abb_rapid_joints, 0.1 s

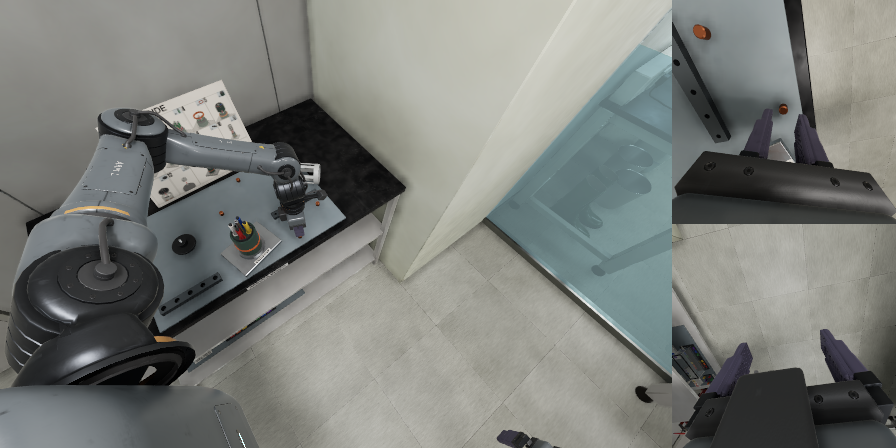R joints 4 1 7 96 1 -100 -8, 455 -301 837, 0 0 -100, 0 -100 0, 94. L joints 45 76 -77 96 -60 -12 -98, 357 487 849, 0 -1 -100, -38 -92 1, 32. Torso joints 507. Base. Head 55 59. Camera 199 55 1624, 29 42 -86, 82 -58 0
T_ROB_R: MoveAbsJ [4.3,0.7,7.2,95.6,0.7,-100.0,-7.9], vmax, fine, tool0;
T_ROB_R: g_MoveTo 94.0;
T_ROB_L: MoveAbsJ [45.4,76.2,-76.8,95.7,-60.3,-12.1,-97.6], vmax, fine, tool0;
T_ROB_L: g_MoveTo 31.5;
Set_torso [506.7];
Set_base [0.0,0.0,0.0];
Set_head [54.7,59.4];

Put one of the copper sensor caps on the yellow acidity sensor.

T_ROB_R: MoveAbsJ [4.3,0.6,7.2,95.6,0.7,-100.0,-8.0], vmax, fine, tool0;
T_ROB_L: MoveAbsJ [44.1,74.4,-77.4,93.1,-58.1,-12.5,-98.8], vmax, fine, tool0;
Set_base [0.1,0.0,0.0];
